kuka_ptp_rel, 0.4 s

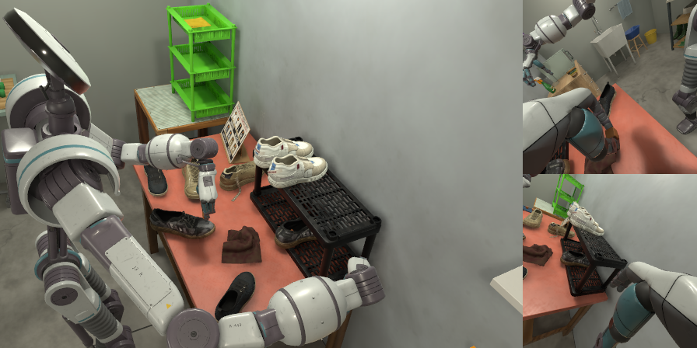R joints 43 64 -27 74 104 -64 -55, 698 -564 303, 12 12 -98, 70 69 17, 119, tips 21 -12 152, 30 128 154, 6 128 155. L joints 33 31 -38 116 69 -87 -45, 464 28 203, 0 1 -100, 16 99 1, 6, tips 22 -40 153, 24 -77 154, 9 -55 79. Torso joints 562. Base. Camera -20 -1189 1399, 40 69 -61, 88 -46 7

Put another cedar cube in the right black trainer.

R: PTP_REL {A1 0.03, A2 0.08, A3 0.05, A4 0.15, A5 0.01, A6 0.02, A7 0.08}
L: PTP_REL {A1 5.69, A2 -9.82, A3 -8.24, A4 -6.59, A5 0.18, A6 -3.69, A7 -6.00}
L: GRIP(0.0)
